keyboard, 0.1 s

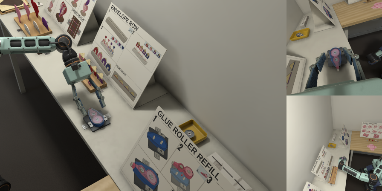R -151 987 900, 46 62 -64, -82 0 -58, 72. Camera 1055, 4 71 70, 100 -5 0

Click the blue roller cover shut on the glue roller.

> a6 r14 w8
